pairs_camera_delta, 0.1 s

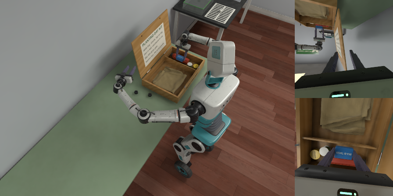R 315 -383 2129, -6 64 76, -84 -45 31, 69. L -128 -243 1784, 34 -67 66, -93 -12 35, 48. Base. Camera 1621, 0 -58 -81

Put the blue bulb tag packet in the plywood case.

R: position x=+0 y=+2 z=+8 grip=-3
